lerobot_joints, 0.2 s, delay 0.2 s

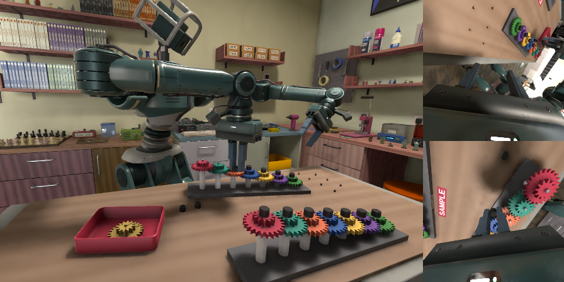R joints 90 43 -91 99 -90 88 -30, 475 -188 104, 0 1 -100, -100 8 0, 15. L joints 89 16 -104 18 141 -104 -25, 585 181 136, -33 -59 -74, -38 -64 67, 60. Torso joints 428. Base. Camera 697 -660 278, -53 82 -20, 84 55 2
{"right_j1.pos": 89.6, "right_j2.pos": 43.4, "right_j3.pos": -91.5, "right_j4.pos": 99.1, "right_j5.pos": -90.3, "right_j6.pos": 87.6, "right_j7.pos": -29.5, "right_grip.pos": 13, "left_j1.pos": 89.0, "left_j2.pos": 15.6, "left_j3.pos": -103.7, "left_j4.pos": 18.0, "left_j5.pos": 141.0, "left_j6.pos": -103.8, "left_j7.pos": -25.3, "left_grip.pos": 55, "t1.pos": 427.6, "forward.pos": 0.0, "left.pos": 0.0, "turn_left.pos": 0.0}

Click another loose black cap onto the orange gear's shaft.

{"right_j1.pos": 90.7, "right_j2.pos": 40.1, "right_j3.pos": -90.3, "right_j4.pos": 104.6, "right_j5.pos": -89.1, "right_j6.pos": 89.3, "right_j7.pos": -20.8, "right_grip.pos": 0, "left_j1.pos": 89.0, "left_j2.pos": 15.6, "left_j3.pos": -103.7, "left_j4.pos": 18.1, "left_j5.pos": 141.0, "left_j6.pos": -103.8, "left_j7.pos": -25.3, "left_grip.pos": 55, "t1.pos": 427.6, "forward.pos": -0.1, "left.pos": -0.1, "turn_left.pos": 0.0}
